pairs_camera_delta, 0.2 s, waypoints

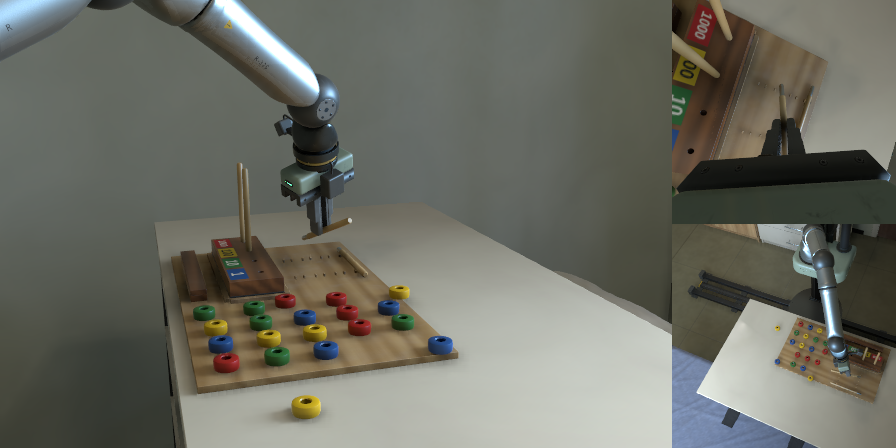R -25 1 1187, 4 80 60, 74 -42 52, 9. Base. Camera 371, -2 -97 -24

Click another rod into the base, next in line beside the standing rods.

position x=-13 y=-11 z=-11 rotation rx=-6.9 ry=-5.9 rz=-13.0 grip=-9 | base forward=+0 left=+0 turn_left=+0.0
